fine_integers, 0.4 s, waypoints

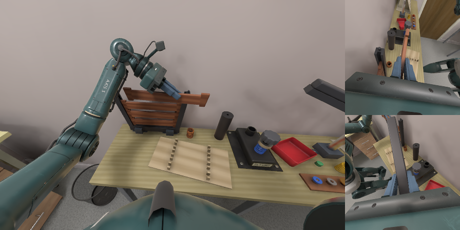R 238 -468 334, 43 66 -62, 84 -55 0, 25. L 468 -42 284, -17 -77 -61, -98 21 0, 9. Base. Head -3 41. Camera 114 -5 496, 76 -4 -65, -6 -100 0
23814,-46796,33424,-22014,-11922,-10736,2526,46796,-4184,28391,14634,-18175,7201,884,0,0,0,-587,7130

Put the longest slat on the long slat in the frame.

23827,-46784,33469,-22017,-11928,-10734,133,51025,2890,30819,15348,-17783,7471,0,-10,-11,1,-589,7129
